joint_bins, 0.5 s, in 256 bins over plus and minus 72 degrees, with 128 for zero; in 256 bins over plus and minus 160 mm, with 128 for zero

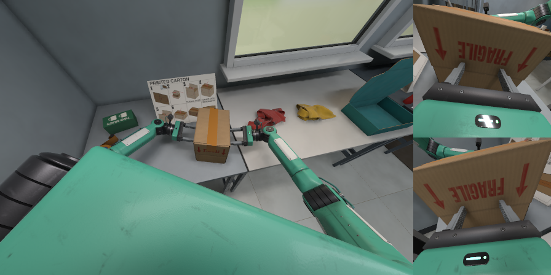R joints 40 13 -54 56 120 -71 -99, 583 58 908, -28 94 -21, 96 28 -1, 79. L joints 5 43 -22 86 126 -59 -97, 527 255 911, 28 -94 -21, -96 -29 1, 80. Torso joints 787. Base. Camera 122 27 1565, 52 20 -83, 36 -93 0

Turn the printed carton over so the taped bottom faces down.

135 132 122 136 138 124 177 184 134 136 122 135 139 125 174 186 127 128 128 128
